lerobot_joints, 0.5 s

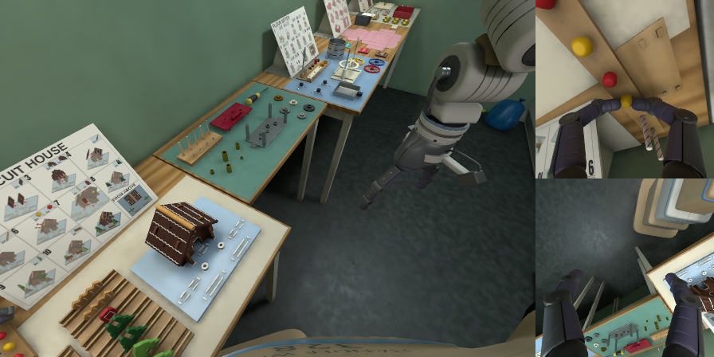R joints 133 53 -122 132 -77 21 68, 294 -330 312, 0 0 -100, -11 99 0, 123, tips 0 -70 146, 0 70 147. L joints 69 63 -119 65 -32 5 24, 361 583 17, 19 5 -98, -25 97 0, 12, tips 0 16 129, 0 -12 130. Torso joints 662. Base. Camera 90 -19 676, 63 -17 -76, -26 -97 0
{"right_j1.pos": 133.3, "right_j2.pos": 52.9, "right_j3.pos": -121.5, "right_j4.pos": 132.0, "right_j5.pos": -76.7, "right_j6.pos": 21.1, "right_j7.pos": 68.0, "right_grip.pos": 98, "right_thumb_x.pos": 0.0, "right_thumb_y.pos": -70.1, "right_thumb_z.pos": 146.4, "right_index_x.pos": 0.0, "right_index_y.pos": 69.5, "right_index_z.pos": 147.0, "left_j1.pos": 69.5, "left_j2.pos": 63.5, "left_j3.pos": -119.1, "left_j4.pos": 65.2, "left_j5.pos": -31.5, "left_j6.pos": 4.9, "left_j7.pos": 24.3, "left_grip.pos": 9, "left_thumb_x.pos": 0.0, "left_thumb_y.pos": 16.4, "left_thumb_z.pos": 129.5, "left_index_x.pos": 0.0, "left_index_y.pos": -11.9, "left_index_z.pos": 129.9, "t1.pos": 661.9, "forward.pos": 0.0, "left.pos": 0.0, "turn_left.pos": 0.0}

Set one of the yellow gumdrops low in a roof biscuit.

{"right_j1.pos": 133.7, "right_j2.pos": 53.0, "right_j3.pos": -121.4, "right_j4.pos": 132.0, "right_j5.pos": -77.0, "right_j6.pos": 21.6, "right_j7.pos": 68.0, "right_grip.pos": 97, "right_thumb_x.pos": 0.0, "right_thumb_y.pos": -69.7, "right_thumb_z.pos": 146.3, "right_index_x.pos": 0.0, "right_index_y.pos": 69.5, "right_index_z.pos": 147.0, "left_j1.pos": 79.8, "left_j2.pos": 68.3, "left_j3.pos": -123.1, "left_j4.pos": 76.1, "left_j5.pos": -35.9, "left_j6.pos": 1.1, "left_j7.pos": 26.8, "left_grip.pos": 0, "left_thumb_x.pos": 0.0, "left_thumb_y.pos": 12.7, "left_thumb_z.pos": 127.7, "left_index_x.pos": 0.0, "left_index_y.pos": -6.1, "left_index_z.pos": 127.1, "t1.pos": 659.3, "forward.pos": 0.2, "left.pos": 0.1, "turn_left.pos": 0.0}
